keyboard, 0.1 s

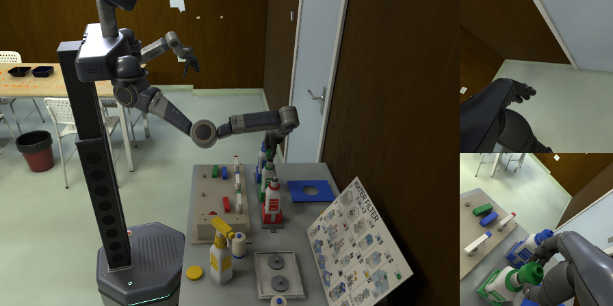R 168 751 1204, -1 100 0, -19 0 98, 30, tips 16 23 124, 24 68 125, 6 68 125, -10 43 56, -22 42 51. L -218 673 1931, 0 100 0, -59 0 -81, 96, tips 15 12 123, 21 -106 124, 4 -106 125, -13 -107 122, -28 -104 102. Base. Camera 986, 0 53 85, 100 0 0

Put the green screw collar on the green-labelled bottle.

R> d1 f6 x15 thumb 0 -2 2
